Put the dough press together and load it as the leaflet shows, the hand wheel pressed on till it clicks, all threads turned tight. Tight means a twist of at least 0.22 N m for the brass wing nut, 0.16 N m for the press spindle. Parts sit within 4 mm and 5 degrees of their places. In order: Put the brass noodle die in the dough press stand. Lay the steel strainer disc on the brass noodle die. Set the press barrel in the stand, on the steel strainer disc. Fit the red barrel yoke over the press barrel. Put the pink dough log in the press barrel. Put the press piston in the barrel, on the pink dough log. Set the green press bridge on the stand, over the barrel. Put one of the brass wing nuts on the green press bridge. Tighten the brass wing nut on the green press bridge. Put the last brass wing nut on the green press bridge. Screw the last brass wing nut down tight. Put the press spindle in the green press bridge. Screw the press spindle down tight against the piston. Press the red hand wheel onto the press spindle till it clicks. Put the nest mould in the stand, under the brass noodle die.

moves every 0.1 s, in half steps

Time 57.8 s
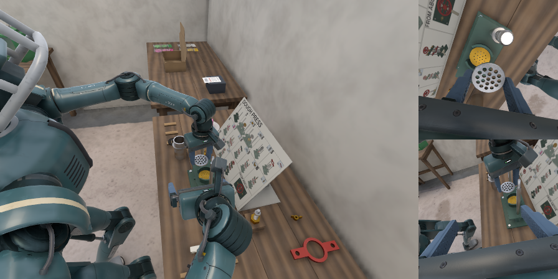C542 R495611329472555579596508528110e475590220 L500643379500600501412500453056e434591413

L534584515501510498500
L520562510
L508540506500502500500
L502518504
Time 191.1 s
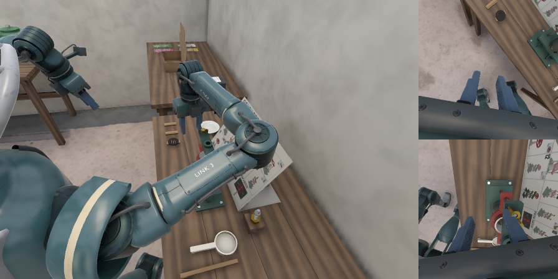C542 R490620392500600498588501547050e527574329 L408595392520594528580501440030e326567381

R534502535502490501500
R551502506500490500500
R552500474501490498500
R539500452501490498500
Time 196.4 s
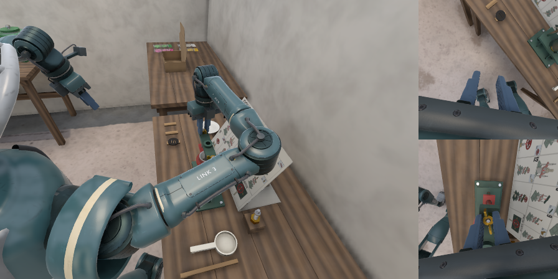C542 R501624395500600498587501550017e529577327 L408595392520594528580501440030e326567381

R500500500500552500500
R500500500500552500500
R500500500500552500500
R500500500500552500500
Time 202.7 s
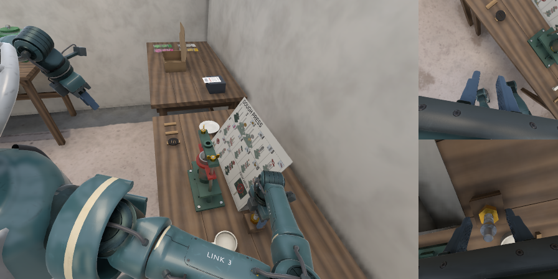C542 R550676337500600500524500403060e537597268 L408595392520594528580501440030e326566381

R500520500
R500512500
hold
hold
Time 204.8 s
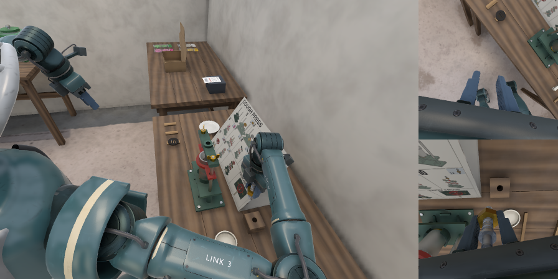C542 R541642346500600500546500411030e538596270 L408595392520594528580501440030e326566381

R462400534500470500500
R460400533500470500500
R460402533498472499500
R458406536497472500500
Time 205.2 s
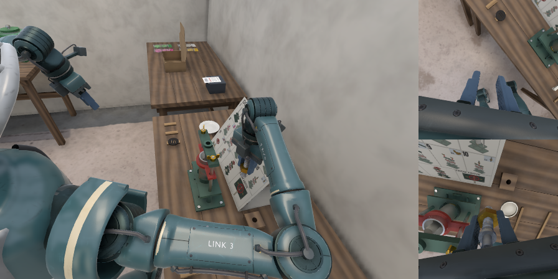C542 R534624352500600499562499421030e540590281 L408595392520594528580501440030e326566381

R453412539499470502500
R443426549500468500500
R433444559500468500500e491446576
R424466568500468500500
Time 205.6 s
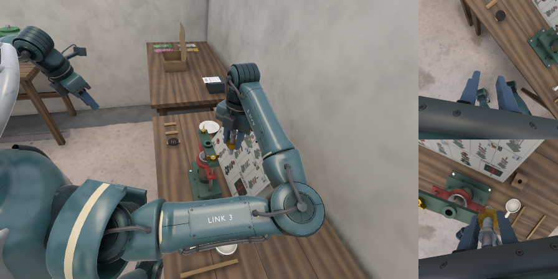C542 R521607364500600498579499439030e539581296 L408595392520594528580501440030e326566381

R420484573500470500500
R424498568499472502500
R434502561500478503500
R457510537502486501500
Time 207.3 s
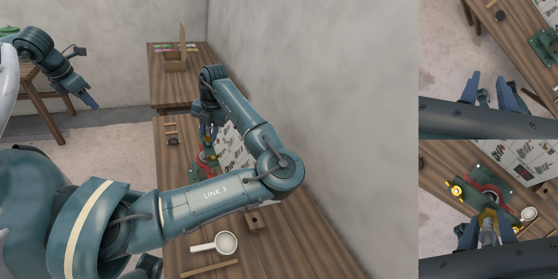C542 R505616378498600499590501456030e536577312 L408595392520594528580501440030e326566381

R498522499
R498514499500506500500
R500506500500538500500
R500500500499574502500e498492499
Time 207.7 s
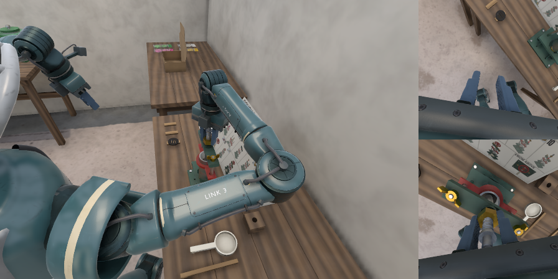C542 R505620378498600499580501440030e536578311 L408595392520594528580501440030e326566381

R499500502499594502500
R500500500497596500500
R500500500496598502500
R500500500498598503500
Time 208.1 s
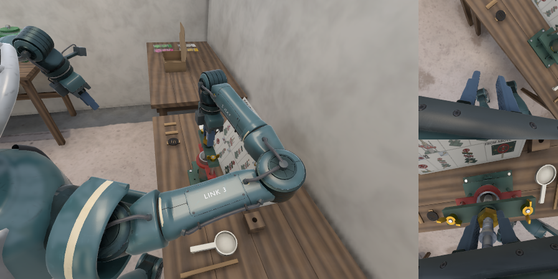C542 R505620378498600500523500403030e536577311 L408595392520594528580501440030e326567381

R500500500498598503500e498492499
R500500500496598502500
R500500500496598502500
R498500499498596503500
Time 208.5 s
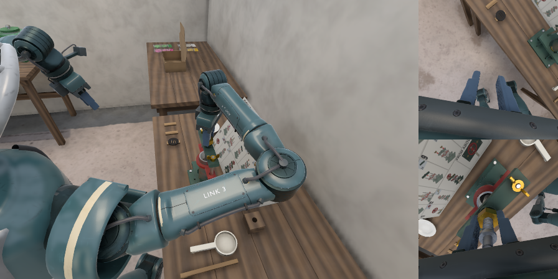C542 R505620378499600500463499407030e536576311 L408595392520594528580501440030e326567381

R498500499498582503500
R498500499498564503500
R498500499498536503500
hold
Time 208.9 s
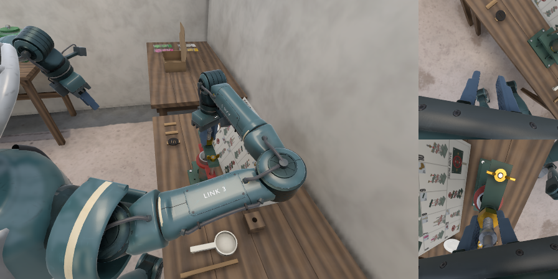C542 R505620378499600500425500434030e536576311 L408595392520594528580501440030e326567381

R498500499498502503500
hold
R498500499498500503512
hold
hold
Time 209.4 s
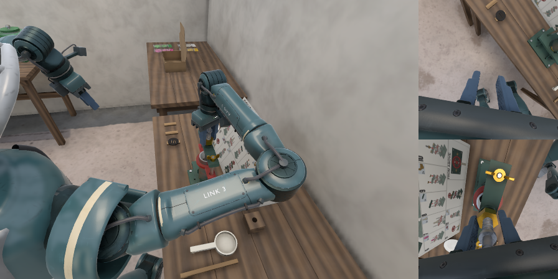C542 R505620378499600500425499434040e536576311 L408595392520594528580501440030e326567381

hold
R500500500499492502500
R500500500500454500500e500494497
R500500500503412500500
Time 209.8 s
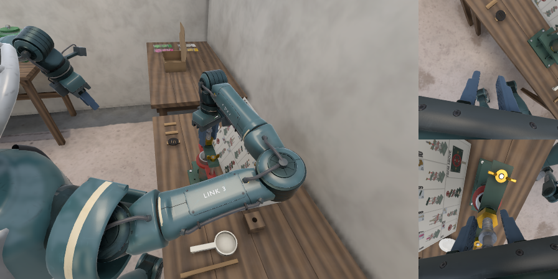C542 R505620378498600499434498425042e536576311 L408595392520594528580501440030e326567381

R500500500503390500500
R503500500501384498500
R502500501503384500500
R500500500503384500500
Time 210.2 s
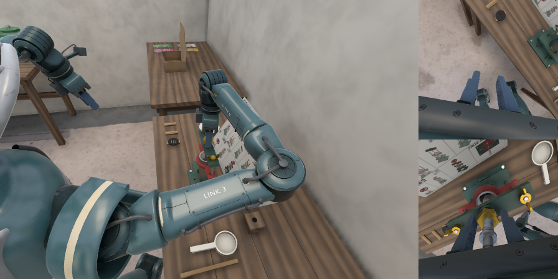C542 R505620378498600499509499400042e536577311 L408595392520594528580501440030e326567381

R500500500503384500500e500500500
R500500500503384500500
R500500500503384500500
R500500500503384500500
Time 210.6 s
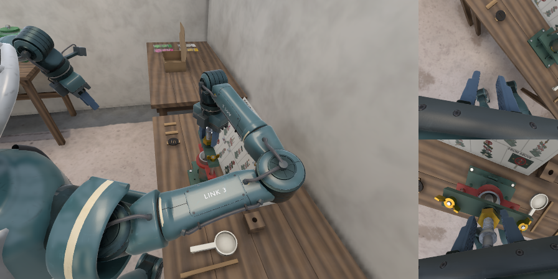C542 R505620378497600499580501440042e536578311 L408595392520594528580501440030e326567381

R500500500503382500500
R500500500503384500500e500500500
R500500500503384500500
R500500500503384500500
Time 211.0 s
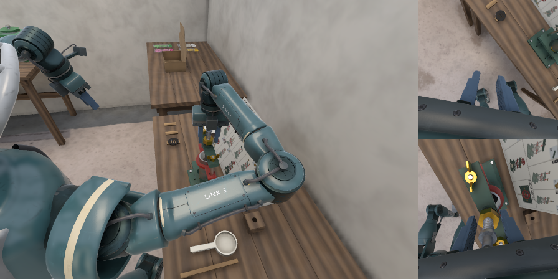C542 R505620378497600499598503520042e536579311 L408595392520594528580501440030e326566381

R500500500503386500500
R500500500503384500500e500502500
R500500500503382500500
R500500500503384500500
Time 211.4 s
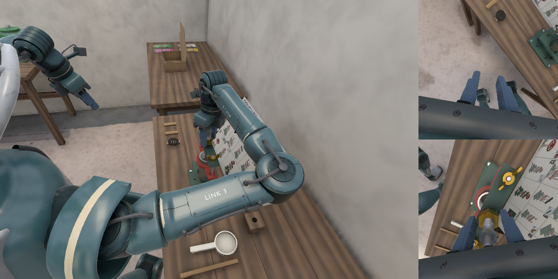C542 R505620378497600499560502580042e536580312 L408595392520594528580501440030e326567381

R500500500503384500500
R500500500503392500500e500500500
R500500500501430498500
R500500500500472500500
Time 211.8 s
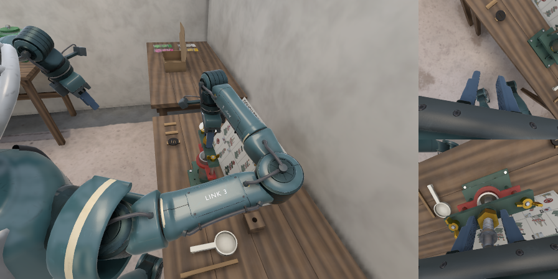C542 R505620378498600499483500599042e536580312 L408595392520594528580501440030e326567381

hold
R500500500500500500460
R500500500500500500460
R500500500500500500463
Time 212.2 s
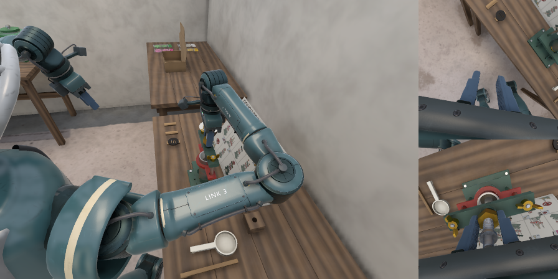C542 R505620378498600499480501598031e536580312 L408595392520594528580501440030e326567381

R500500500
R500500500500508500500
R500500500500546500500
R500500500499584502500
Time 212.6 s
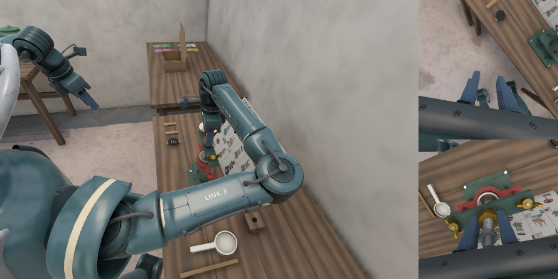C542 R505620378498600499493501600030e536580312 L408595392520594528580501440030e326567381

R500500500497606500500
R500500500497610500500e500490497
R500500500496610502500
R498500499496610502500
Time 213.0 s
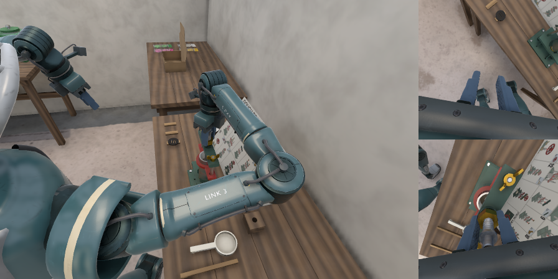C542 R505620378498600500557501582030e536579311 L408595392520594528580501440030e326566381

R498500499495610504500
R498500499495610504500
R498500499495610504500
R498500499496610505500e498492499
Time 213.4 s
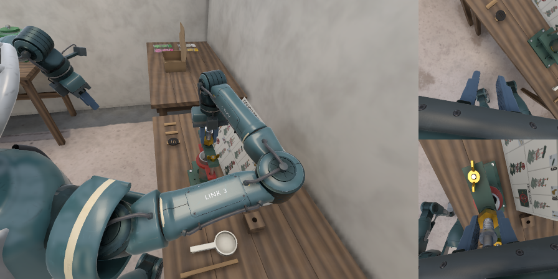C542 R505620378499600500600501507030e536579311 L408595392520594528580501440030e326566381

R498500499496612505500
R498500499496612505500
R497500498496610505500
R497500498498610506500
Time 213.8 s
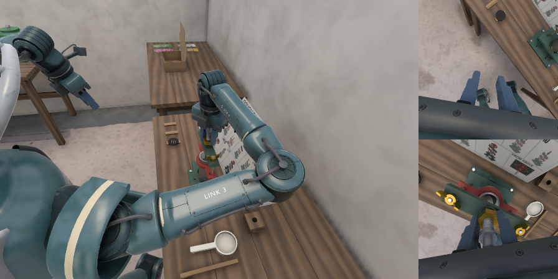C542 R505620378500600500575500434030e536578311 L408595392520594528580501440030e326567381

R497500498498612506500e500494497
R496500499498610506500
R496500499498610506500
R496500499498610506500
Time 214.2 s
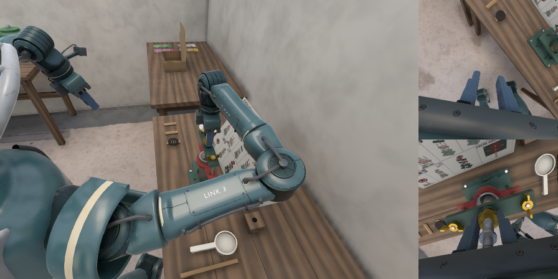C542 R505620378500600499514499401030e536577311 L408595392520594528580501440030e326567381

R496500499498610506500e498492499
R497500500499606504500
R497500500499588504500
R497500500499566504500
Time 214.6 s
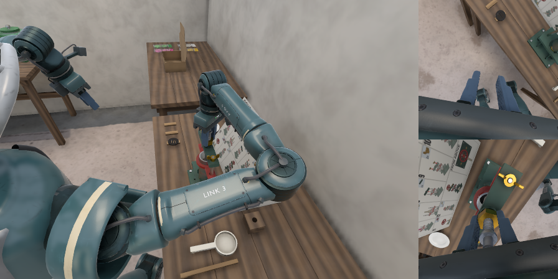C542 R505620378499600499436499423030e536576311 L408595392520594528580501440030e326566381

R497500500499538504500
hold
hold
hold
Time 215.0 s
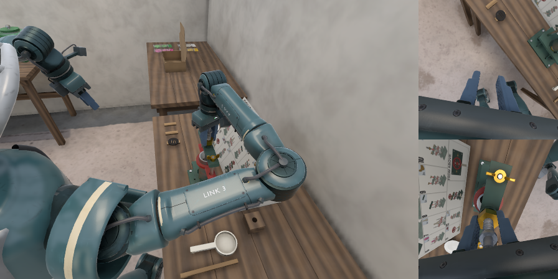C542 R505620378499600499424499435030e536576311 L408595392520594528580501440030e326567381

R497500500499500504512
hold
hold
hold
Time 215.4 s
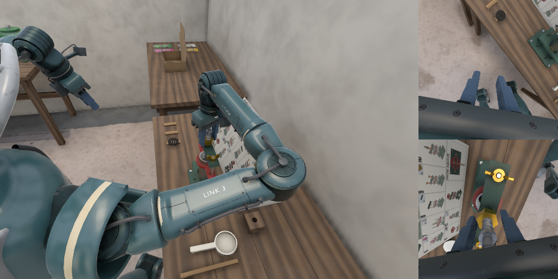C542 R505620378498600499424498435042e536576311 L408595392520594528580501440030e326566381

R500500500500474500500
R500500500503430500500
R500500500503396500500
R500500500503384500500e500500500
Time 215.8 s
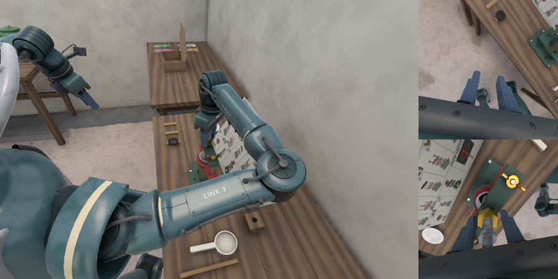C542 R505620378498600499458498409042e536577311 L408595392520594528580501440030e326566381

R500498500503384500500
R500498500503386500500
R500500500501384498500
R500502500501384498500
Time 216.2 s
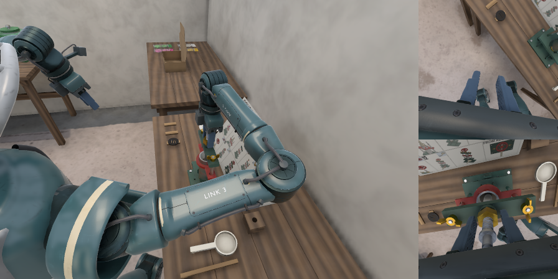C542 R505620378498600499539500408042e536578311 L408595392520594528580501440030e326566381

R500500500503384500500e500500500
R500500500503384500500
R500500500503384500500
R500502500503384500500
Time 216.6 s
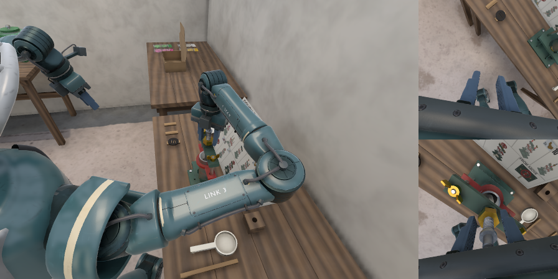C542 R505620378498600499595502468042e536578311 L408595392520594528580501440030e326566381

R502500501503384500500
R500500500503386500500e500500500
R500500500503384500500
R500500500503384500500
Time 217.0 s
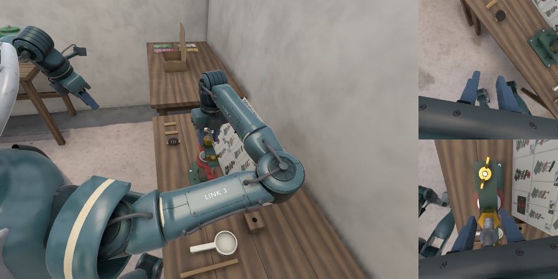C542 R505620378498600499587502549042e536579311 L408595392520594528580501440030e326566381

R500500500503384500500
R500500500503384500500
R500500500501384498500e499498502
R500500500501384498500
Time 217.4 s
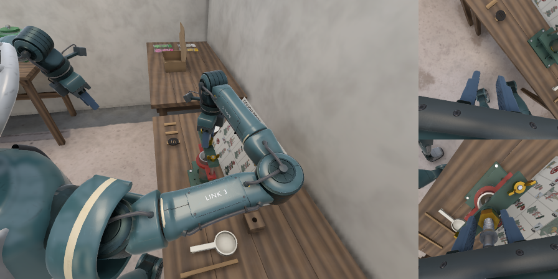C542 R505621378498600499522501598042e536580312 L408595392520594528580501440030e326567381

R500498500503410500500
R500500500502454501500
hold
hold
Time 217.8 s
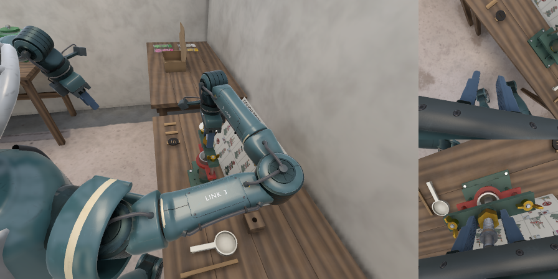C542 R505620378497600499481500598042e536581312 L408595392520594528580501440030e326567381

R500500500500500500460
R500500500500500500460
R500500500500500500461
hold
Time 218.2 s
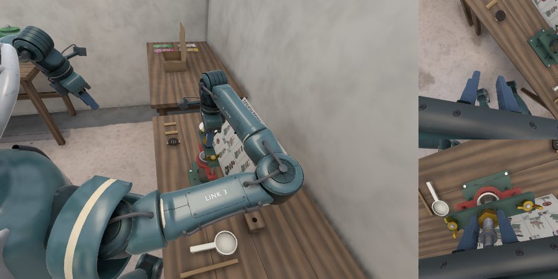C542 R505620378497600499481500598031e536581312 L408595392520594528580501440030e326567381

hold
hold
R500500500498524499500
R500500500497566500500
R500500500497598500500
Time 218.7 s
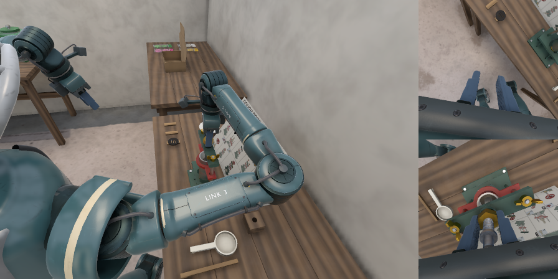C542 R505620378498600499493500600030e536581312 L408595392520594528580501440030e326567381

R500500500497608500500e500492497
R500500500496610502500
R500500500496610502500
R498500499495612504500
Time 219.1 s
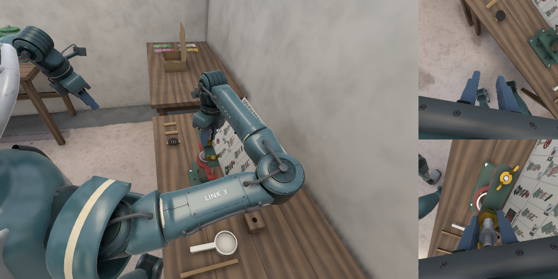C542 R505620378498600500564501577030e536580311 L408595392520594528580501440030e326567381

R500500497495612504500e498492503
R500500497495610504500
R498500499495608504500
R498500499495610504500
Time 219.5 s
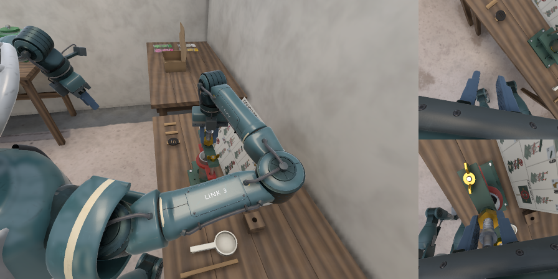C542 R505621378499600500600501497030e536579311 L408595392520594528580501440030e326566381

R497500498496610505500
R497500498496610505500e500494497
R497500498496610505500
R497500498496610505500
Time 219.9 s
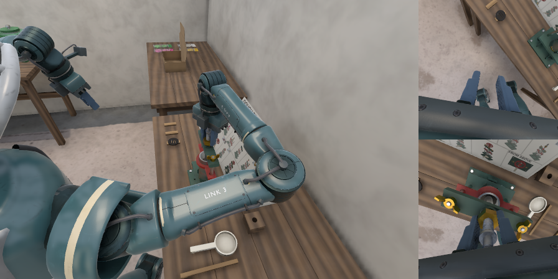C542 R505621378500600500568500427030e536578311 L408595392520594528580501440030e326567381

R497500498496610505500
R496500499498610506500e498492499
R496500499498612506500
R496500499498612506500
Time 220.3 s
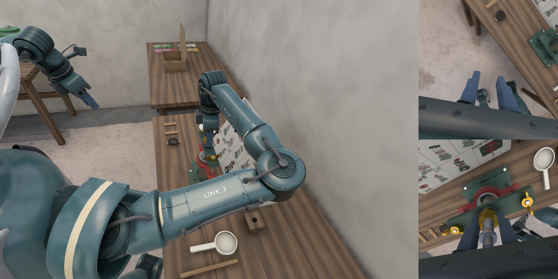C542 R505621378500600499505499400030e536577311 L408595392520594528580501440030e326567381

R496500499498610506500
R496500499499598504500
R497500500499580504500e498492499
R497500500499552504500
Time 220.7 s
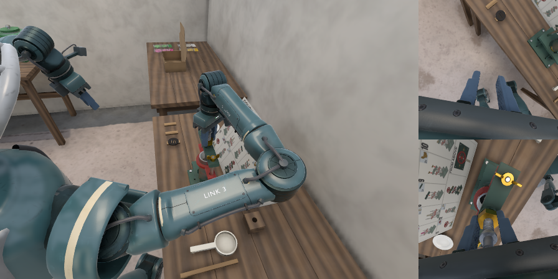C542 R505621378499600499432499427030e536576311 L408595392520594528580501440030e326566381

R497500500499524504500
hold
hold
R497500500499500504512
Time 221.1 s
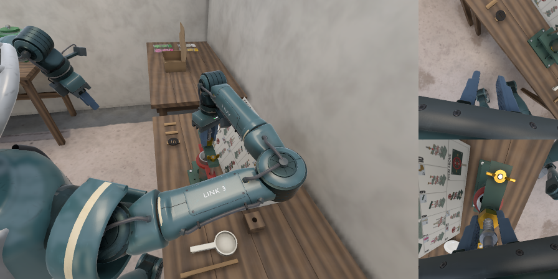C542 R505621378499600499424499434030e536576310 L408595392520594528580501440030e326566381

hold
hold
hold
R500500500500492500500
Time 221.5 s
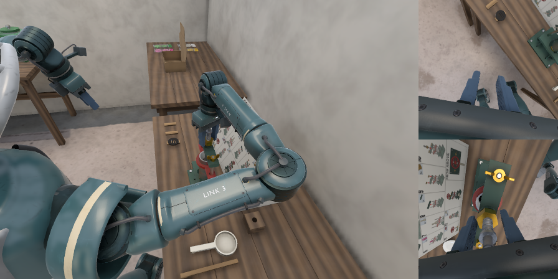C542 R505621378498600499424498435042e536576310 L408595392520594528580501440030e326566381

R500500500500452500500
R500500500503410500500
R500500500503388500500
R500500500503384500500
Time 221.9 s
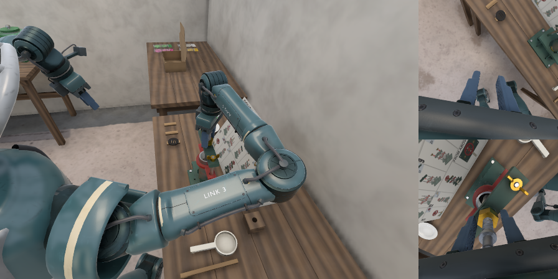C542 R505621378498600499468498405042e536577311 L408595392520594528580501440030e326566381

R499500502503384500500e500500500
R500500500503384500500
R500498500503384500500
R500500500503384500500
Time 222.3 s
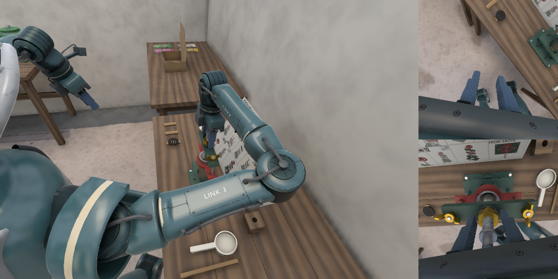C542 R505621378497600499549500413042e536578311 L408595392520594528580501440030e326567381

R500500500503384500500
R500500500503382500500e500500500
R500500500503384500500
R500500500503384500500
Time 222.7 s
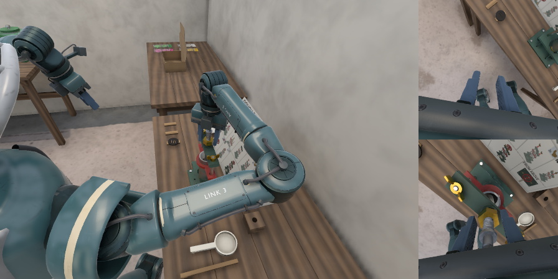C542 R505621378497600499598502478042e536578311 L408595392520594528580501440030e326567381

R500500500503384500500
R502500501503384500500
R500500500503384500500e500500500
R500500500503384500500
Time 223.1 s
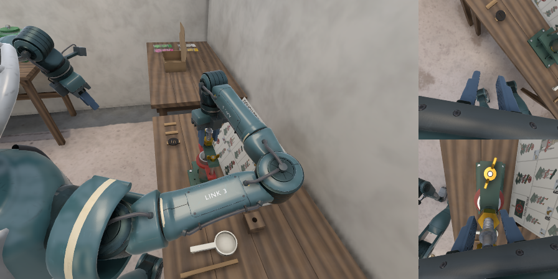C542 R505621378497600499582503558042e536580312 L408595392520594528580501440030e326567381

R500500500503384500500
R500502500503384500500
R500500500503384500500e500500500
R500500500503390500500
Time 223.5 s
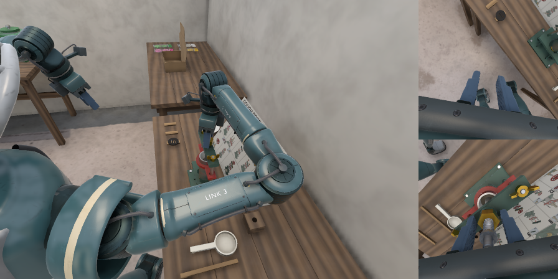C542 R505621378498600499522502598042e536580312 L408595392520594528580501440030e326567381

R500498500503430500500
hold
R500500500500496500500
R500500500500500500460
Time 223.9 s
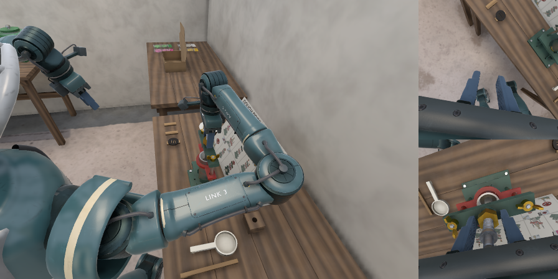C542 R505621378498600499480500598042e536581312 L408595392520594528580501440030e326567381

R500500500500500500460
R500500500500500500460
hold
R500500500500508500500
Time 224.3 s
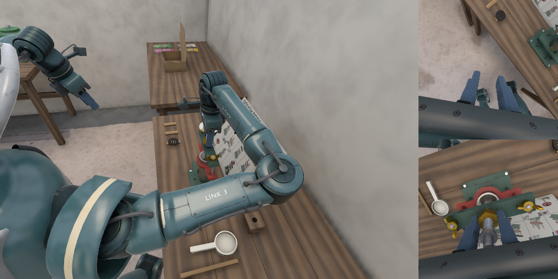C542 R505621378498600499480500598031e536581312 L408595392520594528580501440030e326567381

R500500500497546500500
R500500500497584500500
R500500500497606500500
R500500500496610502500e500492497
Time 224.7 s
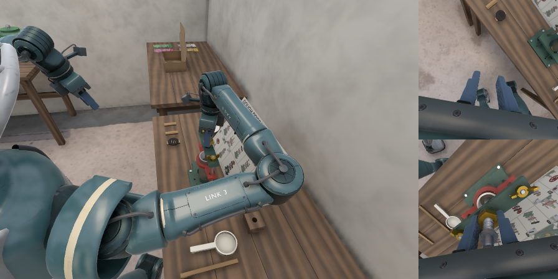C542 R505621378498600500530501595030e536581312 L408595392520594528580501440030e326567381

R500500500496610502500
R498500499496610502500
R498500499495610504500
R498500499495610504500
